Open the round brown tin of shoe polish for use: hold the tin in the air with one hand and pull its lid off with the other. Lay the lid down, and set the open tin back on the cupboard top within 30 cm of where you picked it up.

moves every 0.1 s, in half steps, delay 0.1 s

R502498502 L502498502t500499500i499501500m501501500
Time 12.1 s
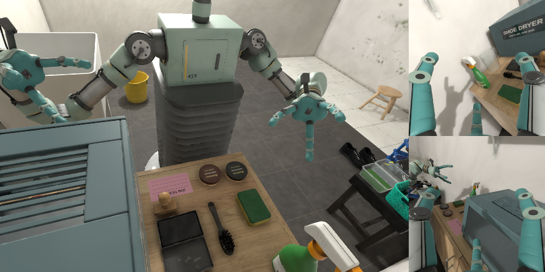C543 R425565350591507458458531415142t500418647i571541647m429541647e386626394 L567580348462507408407498538142t500582647i571459647m429459647e621624442

L495500505501500496500t500491500i492505500m508505500
L486504507504500489500t500488500i490506500m510506500
L473510511509502477500t500489500i490505500m510505500
L460514514513504466500t500492500i491505500m510505500
L452518515515506458500t500494500i492505500m508505500
L448520514517508455500t500495500i497502500m503502500
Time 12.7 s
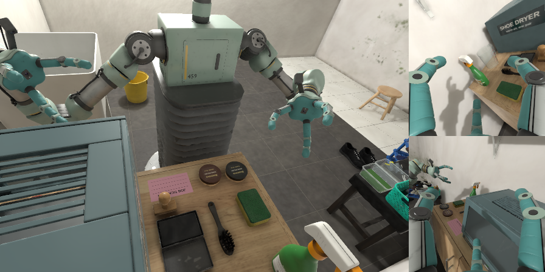C543 R426565350591507458458531415142t500418647i571541647m429541647e386626394 L564582349463514408408506538119t500568647i558466647m442466647e622621440

L449522512518508453500
L449522510518510453500t500493501i484509500m516509500
L447522512517512455500t500501500i498501500m502501500
L447524512519514455500t500499499
L444524515519516455500
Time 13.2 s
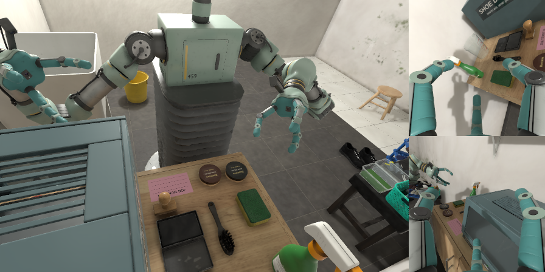C543 R425565349591507458458531415142t500418647i571541647m429541647e386626394 L552587351466538414417531547099t500562647i548472647m452472647e623606425

L443526517519516455500
L442528523519518457500
L444528525521520457500
L443530527521522459500
L446532526522524460500e458440436
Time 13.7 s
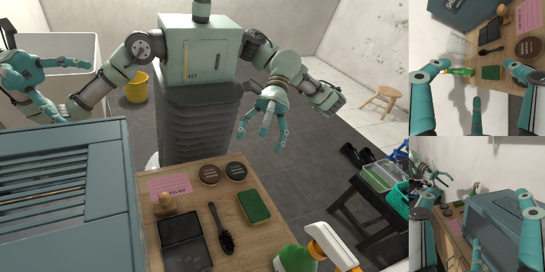C543 R425565349591507458458531415142t500418647i571541647m429541647e386626394 L541594355470558424435546561105t500561646i553470647m448470647e618591412

L447534522522524460500
L449534518522526462500
L450536516522526462500
L451538512524528464500
R501496504 L451540510523528466500
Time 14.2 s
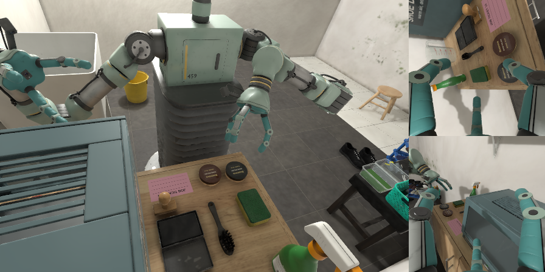C543 R425565349591507458458531415142t500418647i571541647m429541647e386626394 L532601359476574437458551575105t500561646i553470647m448470647e610583402

L454540507523530468500
L456542505525532468500e441490457
L459544502524532470500e439500461
L462548498526532471500e439508461
L464552495526534473500
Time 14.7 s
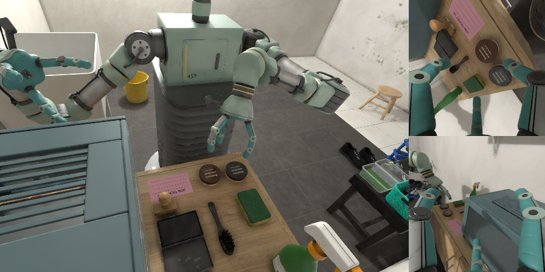C543 R425565350591507458458531415142t500418647i571541647m429541647e386626394 L522610360483587454486544589105t500561646i553470647m448470647e599578393

R502498502 L471552492526532475500
L476544489523530478500
L484536491520524484500
L491530492515520489500
L497518495509512494500
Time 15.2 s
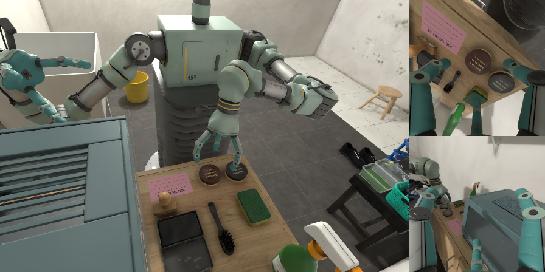C543 R425565349591507458458531415142t500418647i571541647m429541647e386626393 L517620359491596472512528595105t500561646i553470647m448470647e589580388

hold
L500502502
hold
hold
hold
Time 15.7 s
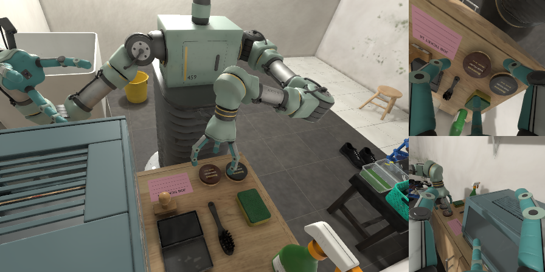C543 R425565350591507458458531415142t500418647i571541647m429541647e386626393 L516623358493597477517524596105t500561646i553470647m448470647e587581387

hold
hold
L502494502
L503494505
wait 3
L500498500502500498500t500499501
L499510496511500496500t500495501i497502500m503502500
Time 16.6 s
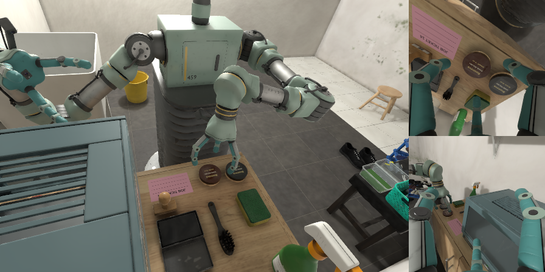C543 R425565350591507458458531415142t500418647i571541647m429541647e386626393 L516622358493597477517524596105t500561646i553470647m448470647e587581387

L496522489522500494500t500495500
L495532483530500492500i496502500m503502500
L495536483533500490500i496502500m504502500
L495540485528500491500t500499500i496502500
L496542489520500494500t500498500i496502500m504502500
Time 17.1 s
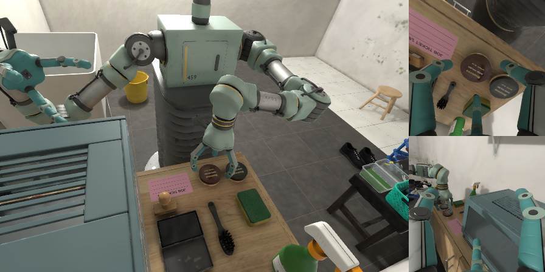C543 R425565349591507458458531415142t500418647i571541647m429541647e386626393 L516627356497600491518510598096t500555647i549472647m451472647e583581385

L497542495511500496500t500497500i496502500m504502500
L500536498t500497500i496502500m504502500e484536499
Lt500497500i496502500m504502500
L502510502t500496500i496503500m504503500
L502502502500500500500t500495500i496503500m504503500
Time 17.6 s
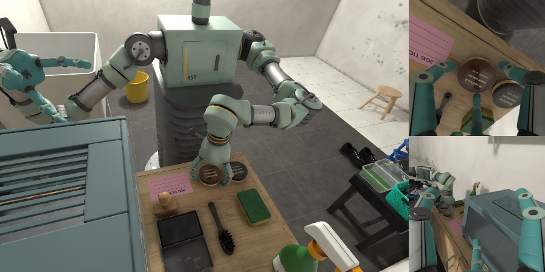C543 R425565350591507458458531415142t500418647i571541647m429541647e386626393 L515635355500600500518500598085t500552647i543475647m457475647e578586384

Lt500495500i496503500m504503500
Lt500495500i496502500m504502500
Lt500495500i495502500m505502500
Lt500495500i495502500m505502500
Lt500499500i499501500m501501500
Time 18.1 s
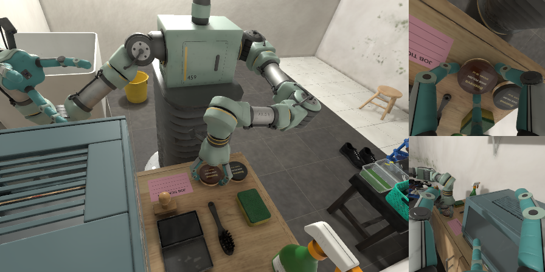C543 R425565350591507458458531415142t500418647i571541647m429541647e386626393 L515635355500600500518500598071t500544647i538478647m463478647e578586384

Lt500483496i479513493m521512493
Lt500467489i460523480m540523480
Lt500456480i450529466m550529466
Li451528468m548529468
hold
Re489498516 Lt500458481i452529468
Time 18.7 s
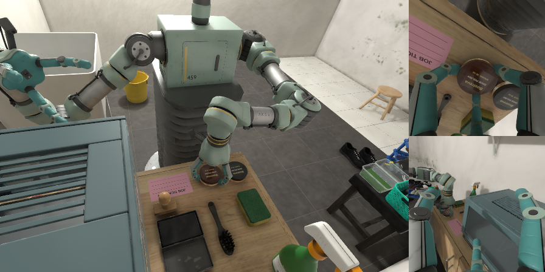C543 R425565350591507458458531415142t500418647i571541647m429541647e386626393 L515636355500600500518500598067t500542646i535478646m465479646e578586384

Re480496529 Lt500459482i452530468
R503498505t500505500i496498500m504498500e479498532 L500492502
R515502507497496493500t500512500i490494500m510494500e498512520 L499472504
R530506512497492487500t500511500i490494500m510494500 L497446504500502502500
R552514517495484476500t500509499i491495499m509495499 L493412507498506512500
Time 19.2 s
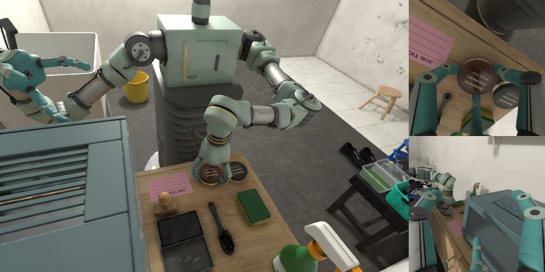C543 R426565350591506459459531414130t500427647i563537647m437537647e383626397 L515634355500600500518500598067t500542646i535479646m465479646e578586384

R567520522494480468500t500506500i491495500m509495500 L486386509496512522500e518444502
R574524527493476464500t500505500i490494500m510494500 L478374516494516531500e522454504
R576524530491474462500t500506500i496498500m504498500 L469372520490520537500
R573526531491474462500t500507500i496498500m504498500 L461380523490520541500
R569526532491474462500t500508500i497498500m503498500e629574506 L454388525487522542500e511496504
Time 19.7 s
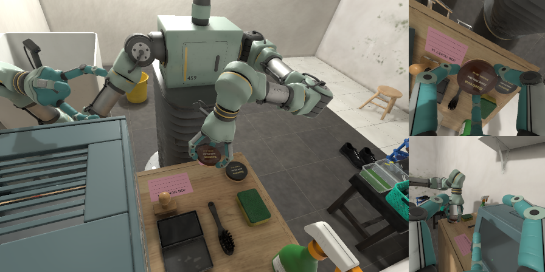C543 R439569354595484472479534408105t500438647i552530647m448530647e399640395 L511613357483599497526507596067t500542646i535479646m465479646e582576385

R567528534493474462500t500507501i484491499m516491499e632566515 L449396528487522542500e504510501
R563528533491472462500t500499500i498499500m502499500 L447404530485520542500e496520499
R560530535491472463500t500500499i497498500m503498500 L443410531483520542500
R556530534491472463500t500500499i506503500m494503500 L438416532483520542500
R552532535491472463500 L432416533481520543500
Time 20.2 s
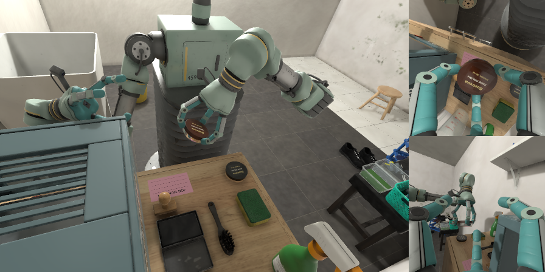C543 R451575361590458491505531405091t500443647i545526647m455526647e424654397 L499593362456589492535525590067t500542646i535479646m465479646e583576385

R548534534493472466500 L426418534481518543500m547531468e459538490
R543532531492474470500e594524540 L417418536479516541500e446538485
R536528526493478474500 L409424537480516539500
R527522520494482478500 L406442532481512533500
R517514516497488485500 L410460522484510527500
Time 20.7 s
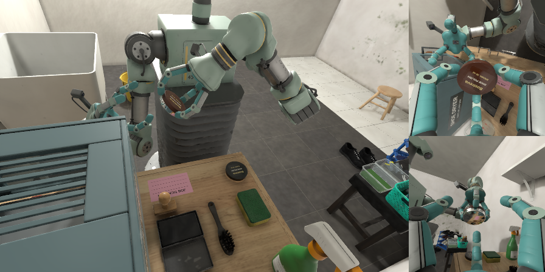C543 R460581367579439508527522406096t500444646i548528647m452528647e444660405 L483577368432573489536546581067t500542646i535479646m465479646e575581383

R510508510 L428482514490506518500
L447496508494504511500
L471504504
L487502503
hold
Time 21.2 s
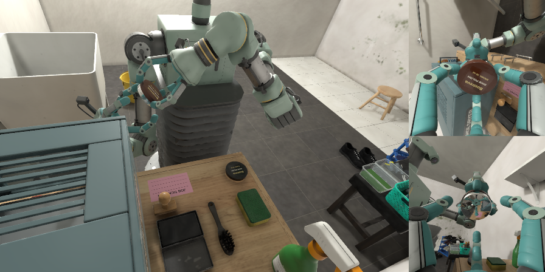C543 R461583368576436512532520407096t500444646i548528647m452528647e450661408 L470574370425565487534554577067t500542646i535479646m465479646e563586381

R502496502
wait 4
R503494505
hold
Li453531468m547531468
R501496504
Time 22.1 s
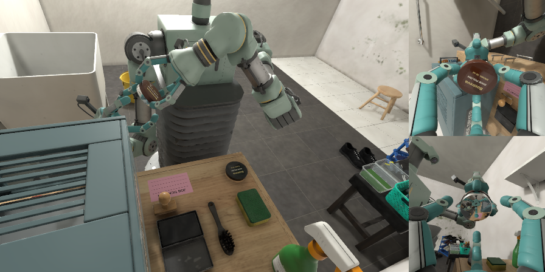C543 R462582368576436512532520407096t500444646i548528647m452528647e450661408 L470575370425564487534554577067t500542646i535479646m465479646e563587381

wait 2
R509490504t500506500i496498500m504498500
R517484506
R525478507t500506500i496498500m504498500
R525478507t500505500i496498500m504498500
R521480508t500505500i496498500m504498500
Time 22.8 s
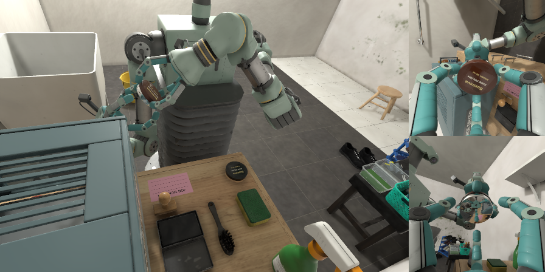C543 R463581369576436512532520407087t500449646i545526647m455526647e451661407 L470575370425565487534554577067t500542646i535479646m465479646e563586381

R517486506t500505500i496497500m504497500e502500498
R511490504t500505500i496497500m504497500e496500501
Rt500505500i496498500m504497500
Rt500505500i496498500m504498500
Rt500505500i496498500m505498500
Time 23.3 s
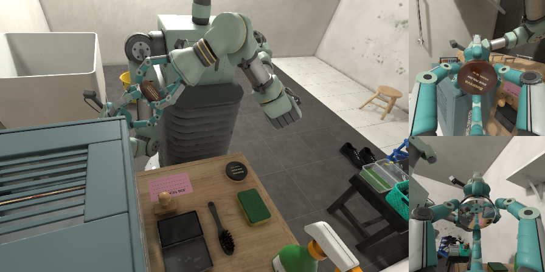C543 R466578369576436512532520407073t500457646i539522647m461522647e452660407 L470575370425565487533554577067t500542646i535479646m465479646e563586381

Rt500499500i496498500m505498500
Ri496498500m501500500
Rt500501500i499500500
Rt500508499i492495498m509495498
Rt500515497i484491495m517490495
Rt500518495i478488492m523487492
Ri479488493m522488493
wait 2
Rt500527491i467481485m534481485 L503496505
Rt500540481i453473469m547473469 L505494505e496510501
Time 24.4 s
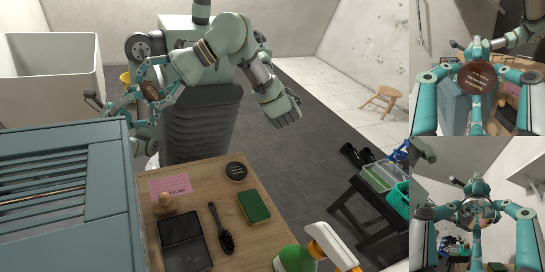C543 R466578369576436512532520407063t500461646i534520646m465520646e452660407 L470575370425565487534554577067t500542646i536479646m465479646e563586381

Rt500541480i452473467m548473467 Le502506500
L507492504
Rm549475467 L507492504t500458481m546532468
L509488504
L513486505
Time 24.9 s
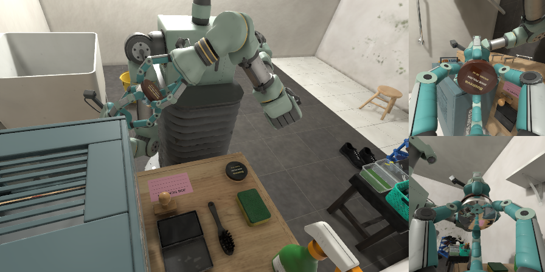C543 R466578369576436512532520407061t500462646i533520646m466519646e452661407 L471574370425565487534554577067t500542646i535479646m465479646e563586381

L517484506
L521480506
L525478507
L527476508
L527476508e522490502
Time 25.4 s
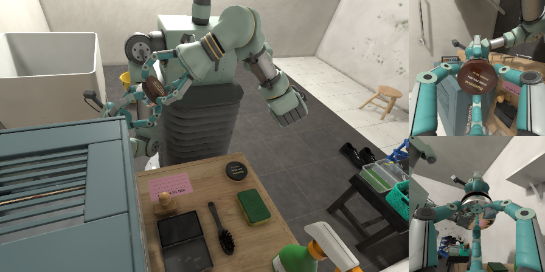C543 R466578369576436512532520407061t500462645i533520646m466519646e452661407 L475571371425564487533554577067t500542646i535479646m465479646e567583381

Re500498500 L523478507e516492503
L519480506
L513486505
hold
Ri453472468m550476468
